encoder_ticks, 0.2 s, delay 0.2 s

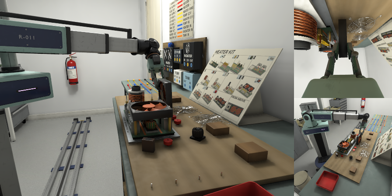R joints -75 86 137 137 -41 -105 -65, 358 603 124, 54 -46 -71, 68 73 3, 24. Torso joints 699. Base. Camera 829 -141 276, -58 78 -24, 81 59 -3
1191,3024,137,137,1580,853,1306,24,699,0,0,2048

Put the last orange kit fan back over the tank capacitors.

1123,3033,81,81,1364,938,1673,13,699,0,0,2048
